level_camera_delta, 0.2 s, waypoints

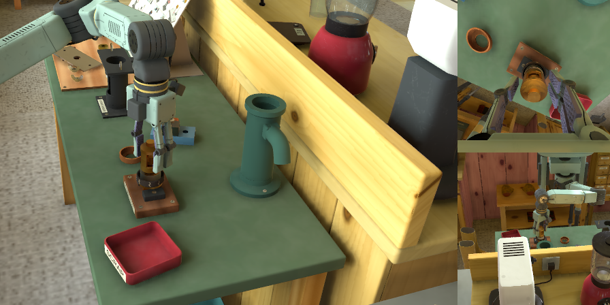R -110 610 911, 0 100 0, 77 0 -63, 56. Camera 718, 4 54 84, 100 -8 0

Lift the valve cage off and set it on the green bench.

R500500500500500500500
